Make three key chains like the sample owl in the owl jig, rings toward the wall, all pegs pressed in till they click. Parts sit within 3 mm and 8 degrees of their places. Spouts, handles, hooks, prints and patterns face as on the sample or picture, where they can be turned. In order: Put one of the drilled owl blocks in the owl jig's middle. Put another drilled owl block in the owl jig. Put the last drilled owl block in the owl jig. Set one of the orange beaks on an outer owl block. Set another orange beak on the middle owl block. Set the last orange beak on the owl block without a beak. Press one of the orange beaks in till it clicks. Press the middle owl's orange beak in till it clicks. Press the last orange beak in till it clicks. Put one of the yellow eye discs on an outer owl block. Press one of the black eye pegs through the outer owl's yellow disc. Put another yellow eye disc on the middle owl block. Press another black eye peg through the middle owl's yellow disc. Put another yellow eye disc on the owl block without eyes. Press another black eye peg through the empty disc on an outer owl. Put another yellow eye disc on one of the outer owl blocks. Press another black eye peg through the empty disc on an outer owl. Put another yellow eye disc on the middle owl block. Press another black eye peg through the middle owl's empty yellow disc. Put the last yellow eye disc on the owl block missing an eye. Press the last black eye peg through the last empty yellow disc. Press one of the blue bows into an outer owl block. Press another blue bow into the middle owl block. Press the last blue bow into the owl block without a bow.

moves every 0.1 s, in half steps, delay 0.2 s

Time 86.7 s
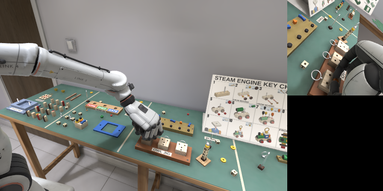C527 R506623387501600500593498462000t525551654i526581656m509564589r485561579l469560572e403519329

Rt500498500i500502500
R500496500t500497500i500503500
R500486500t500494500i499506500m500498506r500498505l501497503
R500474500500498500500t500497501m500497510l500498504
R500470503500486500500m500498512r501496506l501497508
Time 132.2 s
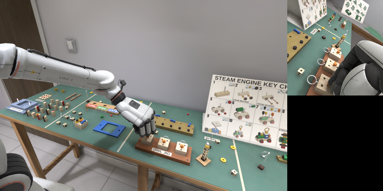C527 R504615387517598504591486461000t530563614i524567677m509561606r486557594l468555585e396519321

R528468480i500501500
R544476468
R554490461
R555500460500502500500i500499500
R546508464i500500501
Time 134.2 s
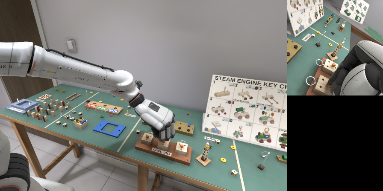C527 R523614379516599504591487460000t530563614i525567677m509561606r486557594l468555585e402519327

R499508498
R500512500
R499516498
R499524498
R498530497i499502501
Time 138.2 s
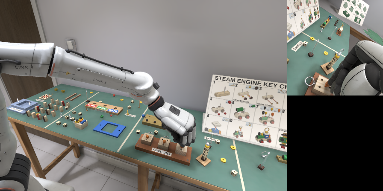C527 R541613372516599504590486460000t530563614i525568677m509561606r486557594l468555585e412520332

R499508498
R499508498
R497512500
R496518498
R496526498
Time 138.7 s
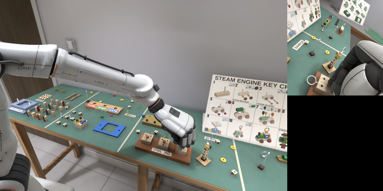C527 R541615372517598504590486460000t530563614i525567677m509561606r486557594l468555585e413521332

R496532498i499501500
R496536498
R496540498
R494542499i499504501
R494542499
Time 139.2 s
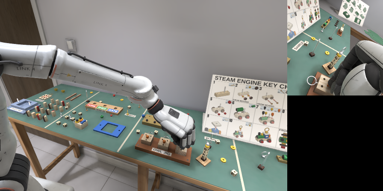C527 R541616372519598505590485460000t530562614i525565676m509561606r486557594l468555585e413520332

hold
Ri499505502
hold
hold
R496532498i499506502
R497522500
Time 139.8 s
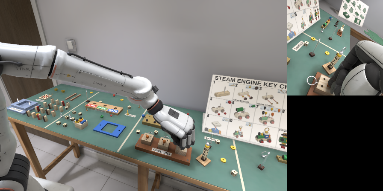C527 R541616372519598505590484460000t530562614i525566676m509561606r486557594l468555585e413520332

R497510500
R497498500
R499486498499500506500
R500476500499500506500i499503501
R496462505497500510500i500498499
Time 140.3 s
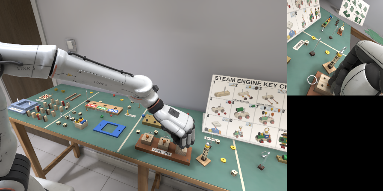C527 R541615372517599504590486460000t530563614i524571678m509561606r486557594l468555585e413521332

R488456511496502515500i501497499
R477466519497502517500
R467482526497500517500
R472500523498500514500
R481508514497500510500
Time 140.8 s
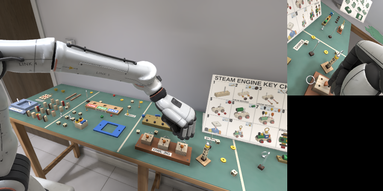C527 R537607375506600502591495459000t530563614i525566676m509561606r486557594l468555585e413521333

R492510506
hold
hold
hold
Rt500500503i499506502
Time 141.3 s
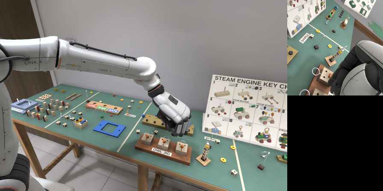C527 R534608378500600500591500459000t530563614i525566676m509561606r486557594l468555585e415521334

Rt499499522i497526506
Rt496477552i496545506l501500500
Rt492437557i497567499
Rt493429536i499551496l502500500
Rt496448509i500537493
Rt499477498i500516496
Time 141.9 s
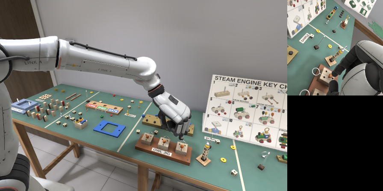C527 R534608378500600500591500459049t523522675i521623682m509561606r486557594l469555585e415521334

Rt500492498i500509497
hold
hold
hold
hold
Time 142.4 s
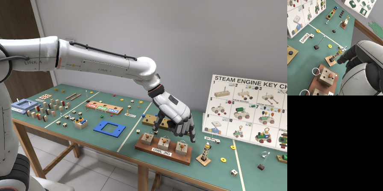C527 R534608378500600500591500459099t521485675i521648676m509561606r486557594l470555585e415521334

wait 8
R497498500t500503501i500498501
R492488506500498500500t500511501i500487502
R484478516500496500500t500516501i500482502
R471480535500496500500t500513500
R459490552500494500500t500511500i500490500
R445498571502492499500t500512500i500489500
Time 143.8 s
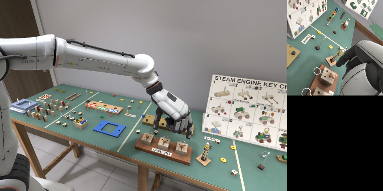C527 R531605381500600500592500461077t521498677i521632678m509561606r486557594l470555585e413521334

R436498583502490499500t500514500i500489500
R433498588501490502500t500512500i500489500
R433498588501490502500t500510498i500489493
R434500590503490500500t500509493i500488487
R433500588503490500500t500510486i502488480
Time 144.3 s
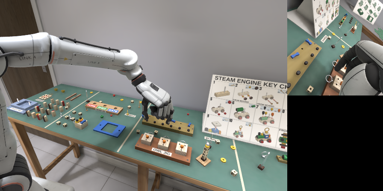C527 R516604401501600500595499468051t521517677i521616678m509561606r486557594l470555585e410520335

R433500588501490502500t501507486i503490486
R433500588501488502500t500503492i502490492
R433500588501488502500t501506491i501490498
R434500587503490500500t502511493i501494499
R433500588504490502500t502510495i501495500
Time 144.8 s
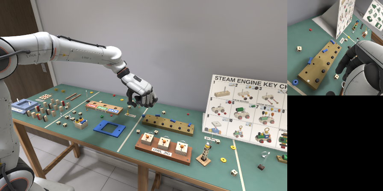C527 R496604428502600500598498478026t522530660i524594657m509561606r486557594l470555585e409521342

R432500586504490502500t501507499
R432500586503490500500t501504500i500498500
R430500585501490502500
R428500581501490502500t500502500
R424498579503488500500t500499499i500498499m500501499
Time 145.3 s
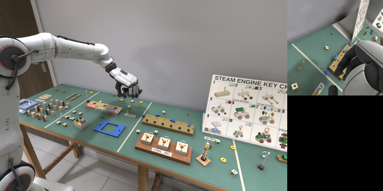C527 R479605449502600502599498486013t524542655i525590657m509561606r486557594l470555585e409524351

R421498575503488500500t500501499i501496499m500501497r500501497l500500498
R418498571504490502500t500500499i500499500m500501500r500501500l501500500
R417500570503490500500t500504499i500498499m500500499r500500499l501500499
R417498570503490500500t500501501i499502501m500500502r500500502l500500501
R416498568503490500500
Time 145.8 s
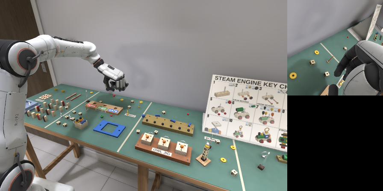C527 R455605473503600503600497496011t524543654i525588656m509562604r486557593l470555584e405529365

R416500565503490500500r500500501l500500501
R416500565501488502500
R413500568502488503500
R415500566504490502500
R415502566503490500500
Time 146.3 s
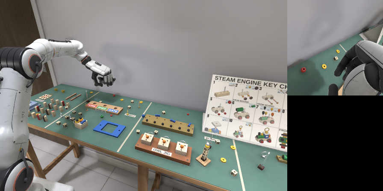C527 R434605490503600503600497505011t524544655i525589657m509562606r486557594l469555585e400535376

R415506566503490500500
R418514567503490500500
R426530561503490500500
R435550557504490502500
R454562543504490502500
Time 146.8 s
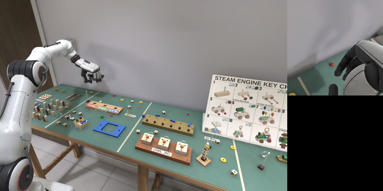C527 R409609510503600504599496515011t524544655i525589657m509562606r486557594l469555585e389554394

R472564530503492500500
R486552518503494500500
R491540511
R498524504
R500518500501498502500
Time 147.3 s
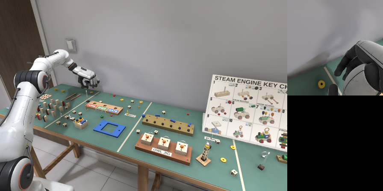C527 R401624518503600505598496521011t524544655i525589657m509562606r486557594l469555585e385563400

R503514498
R503512498
R503508498
hold
R500500497
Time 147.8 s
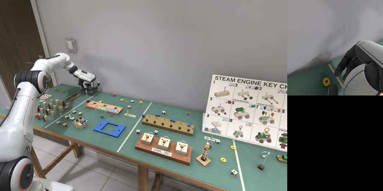C527 R400628518502600506598497522011t524544655i525589657m509562606r486557594l469555585e386562400

R500498497
hold
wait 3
R505496496
hold
hold
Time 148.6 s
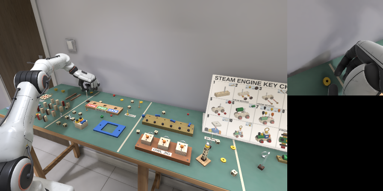C527 R400629518502600506598497522011t524544655i525589657m509562606r486557594l469555585e386562400

hold
R500496497506510501500
R501496494510520500500
R497496492514526499500
R496498491518530497500
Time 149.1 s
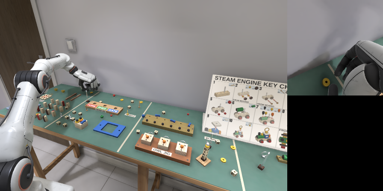C527 R401628518502600508599497516011t524544655i525589657m509562606r486557594l469555585e386562400

R496498491515526497500
R497500492509516499500
R498500494504508499500
hold
hold
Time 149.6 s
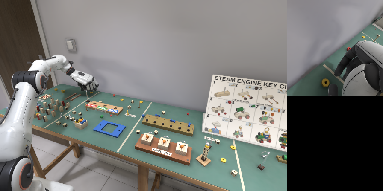C527 R400628517506598520600494495011t524544655i525590657m509562606r486557594l469555585e383563399

hold
R503504508
R502512516498500501500
R502518516
R502516513
R503514508
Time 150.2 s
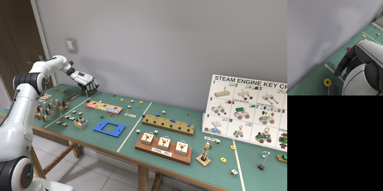C527 R400630519506598519600495495011t524544655i525589657m509562606r486557594l469555585e383568403

R502512503
R501510502
R502506499
hold
hold
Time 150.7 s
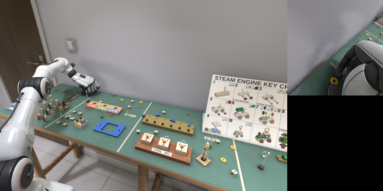C527 R400634521506598519600495495011t524544654i525590657m509562606r486557594l469555585e383571404

hold
Rt500505500i501495500
hold
Ri501494499
Rt499499501i500494500
Rt500499500i500498499m500500499r500500499l501500499
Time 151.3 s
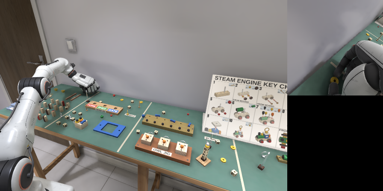C527 R400634521506598519600495495005t525548654i526586657m509562606r486557594l469555585e383571404

Rt500502499i500497498m500500496r500500496l501501497
Rt500503498m500499495l501501496
Rt500505499i500497499m500500495r500500496l501501496
R500500497t500504499m500500495r500500496l501501496
Rm500500496r500500496
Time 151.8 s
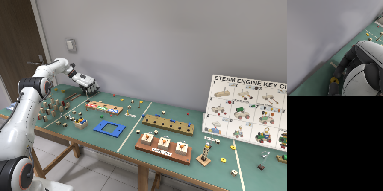C527 R400634521506598519600495495004t525547654i525584656m509562601r486557590l470556581e383571404

Rm500500496r500501496l500501497
R500494497m500501496r500501497l500501497
R500484497
R501468494500502500500i501496499r499502498
R503452490500504500500m500500499l500500499
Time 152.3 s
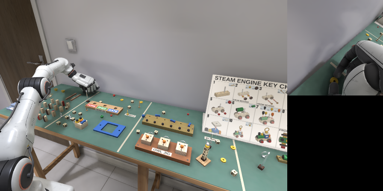C527 R400634521506598519600495495004t524548654i525583657m509563594r486558585l470558576e383571404

R512438482500508500500t500502499i500498499m500500501l501500500
R525424472500510500500r500500501l501499501
R537430459500512500500t500503499i500497499m500500502
R549452445500512500500m500500501
R556474435499512498500t501504498i501496498m500500499r500500499l500501499
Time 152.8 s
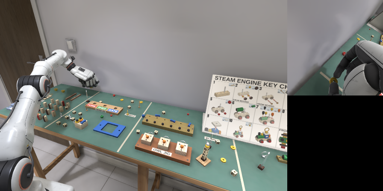C527 R403618517508598519599494489004t524548654i525583657m509563594r486559584l470558576e383568403

R562484426499512498500m500500497r500501498l500501498
R566490418498514501500t501505498m500501496r500501497l500501498
R573492413498516501500r500501497l500501498
R572496411497516500500m500501498r499501497l500501498
R572498411497516500500
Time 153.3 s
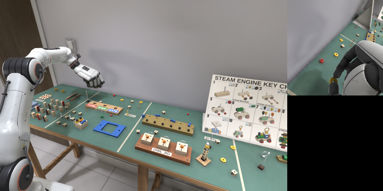C527 R421613496510598518597495476004t525548654i526583657m509564591r486560582l469559574e392543385

R573498413497514500500
R571498414497514500500
R572498411497516500500
R571498414499516498500
R571498414499516498500
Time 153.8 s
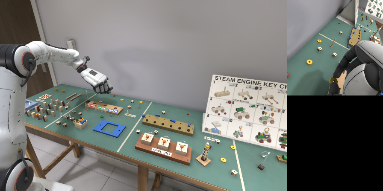C527 R440613473511598516593495463004t525548654i526583657m509564590r485560580l469559573e399530368

R573498413497516500500
R573498413497516500500
R571498414497514500500
R573498413499514498500
R573498413499516498500
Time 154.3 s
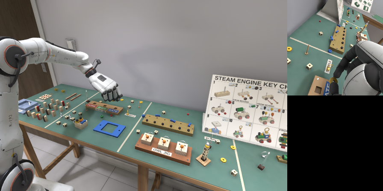C527 R458613452513598515588496452004t525548654i526583657m509564590r485560580l469559573e403525356

R571498414498516497500
R571496414496516498500
R571496414497516500500
R572498416499514498500
R573500413499514498500
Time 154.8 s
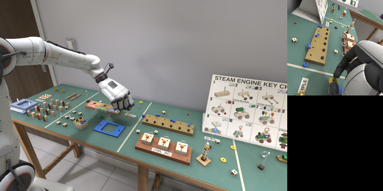C527 R477612428515598513580495440004t525548654i526583657m509564590r485560580l469559573e405521344

R570498415499516498500
R571498417498516497500
R571502417498516497500
R569504418499514498500
R561512427499512498500
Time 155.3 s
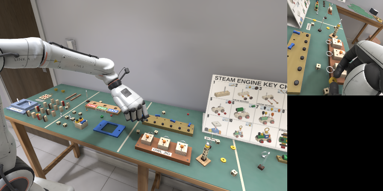C527 R497613405517598511571495430004t525548654i526583657m509564590r485560580l469559573e406520335

R551520441498512497500
R535528463496510498500
R518530480497506500500
R507520493
Rt500504498m500500499r500501499
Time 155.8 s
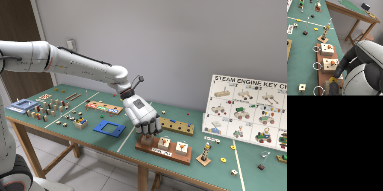C527 R510618389517598509564495423004t525548654i526583657m509564590r485560580l469559573e408520334

Rt500503499i500497499r500501500
Rt500502499i500498499m500499502r500500502l501499502
Rm500499504r500499504l501498503
Rm500499505r500498504l501498504
R498500501m500499504r500499503
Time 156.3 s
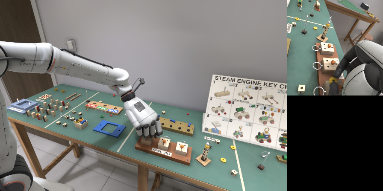C527 R510620389518598508564495423004t525548654i525583657m509563591r485560581l469559574e409520335

hold
R498500501
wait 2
R499502498
R498508497
R498510497
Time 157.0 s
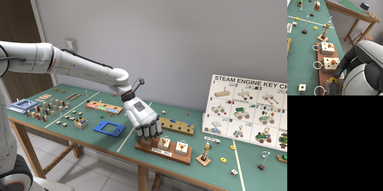C527 R510620389518598508564495423003t525548654i525583657m509562595r486559585l469557577e409520336

R499510498
R499508498
R499506498
R499504498
hold
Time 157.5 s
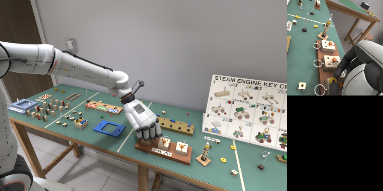C527 R510623389518598508564495423003t525548654i525583657m509562595r486559585l469557577e409520336

hold
Rt501503499i501497499m500500501
Ri500498499
R500500500t500501500i500499500m500501500
R500498500t500499500i500501500m500500499
Rt500498500i500502500
Rt500497500i500503500
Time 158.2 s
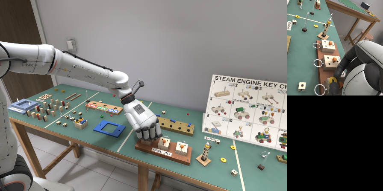C527 R510623389518598508564495423003t525548654i525583657m509562596r486559585l469557577e410520336

Rt500497500i499504500m500500504r500500503l500500502
R499496498m500500507
R499488498m499500508l500500502
R500478500500496503500i500501500m499500503r500500503l501500502
R501474514496486508500m500500503l501500502
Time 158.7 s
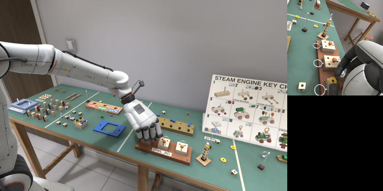C527 R510622389518598508564495423009t525545654i525588657m509562602r486559588l469557579e409520336

R501476529491474511500m500500503r500500503l501500502
R499484550488462514500r500500503l500500502
R499492567484456516500r500499502l500500502
R497498578480452517500r500499502
R498500586479448515500r500499501l501499501
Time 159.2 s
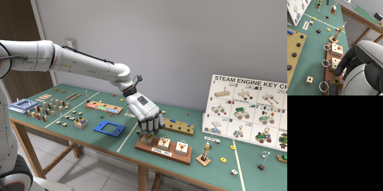C527 R509617397507600503580496440010t525544654i525589657m509561605r486559592l469557582e410521337

R495502585478446514500r500499501l501499501
R494504583478446511500r500499501l501499501
R492508575479452508500
R493512562484460504500
R496518540488472501500
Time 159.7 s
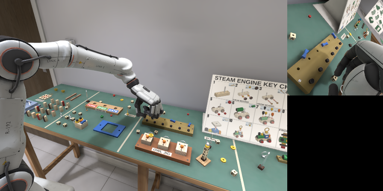C527 R508618418498598481599499484010t525544654i525589657m509561605r486557594l470556584e417524348

R497520520493482500500
R499514506498490501500
hold
hold
hold
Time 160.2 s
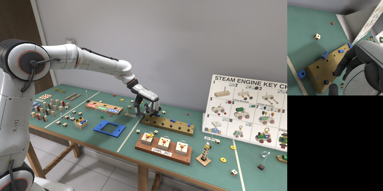C527 R508622425500596472600501504010t525544654i525589657m509561605r486557594l470556584e419527355

hold
hold
hold
R498498497
hold
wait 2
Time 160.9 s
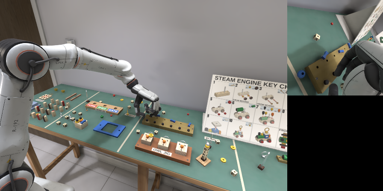C527 R507622425500596473600501504010t525544654i525589657m509561605r486557594l470556584e419527354

R500506500
R500512503
R499516506
R498516504
R498516501
R500514500
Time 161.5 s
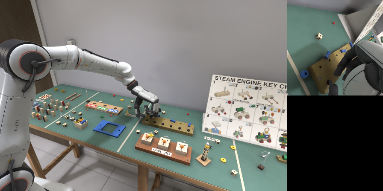C527 R507625426500596473600501504010t525544654i525589657m509561605r486557594l470556584e420527356

R500510500
R499506498
R499502498
hold
hold
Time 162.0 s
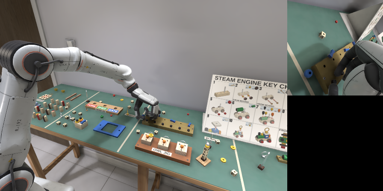C527 R507628426500596473600501504010t525544654i525589657m509561605r486557594l470556584e420528357

Rt500505501i501495500
hold
Ri500495500
Rt500503500i500495500
Ri500495500
Rt500503500i501494500
Rt500504500i501494500
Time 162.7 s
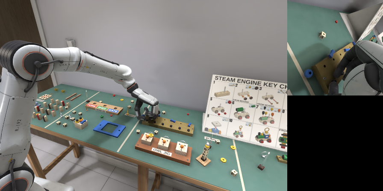C527 R507628426500596473600501504001t525550655i526582657m509561605r486557594l470556584e420528357

Rt500504500i501494500
Rt500502498i500497498
Rt500504496i500496496m500500497r500500497l500500498
Rt501507496i501493496m500500496r500500496l501501497
Rm500500495r500500496l501501496
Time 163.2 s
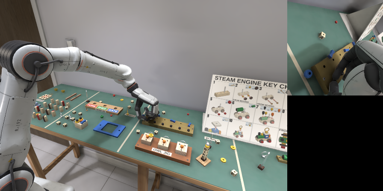C527 R507628426500596473600501504000t525551656i526578658m509561605r486557594l470556584e420528357

Rt501509497i502492497m500500495r500500496l501501496
Rm500500495r500500496l500501497
Rt501508497m500500496r500501496l500501497
R499496498m500500496r500501496l500501497
R499488498i500493496m500500496r500501496l500501497
